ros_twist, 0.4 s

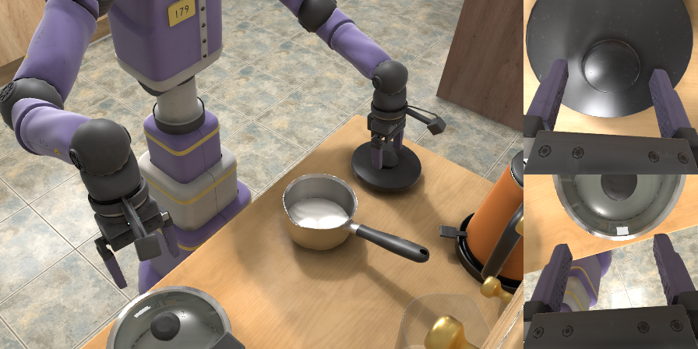R 409 -390 230, 25 -5 -97, -20 -98 0, 68. L 458 177 51, 17 0 -99, 0 -100 0, 68. Camera 775 -571 789, -46 52 -72, 75 66 -1

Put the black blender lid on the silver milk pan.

right_twist: {linear: {x: 0.002, y: 0.000, z: 0.000}, angular: {x: 0.00, y: 0.00, z: 0.00}}
right_gripper: {position: 0.068}
left_twist: {linear: {x: 0.003, y: -0.001, z: -0.022}, angular: {x: 0.00, y: 0.00, z: 0.00}}
left_gripper: {position: 0.068}
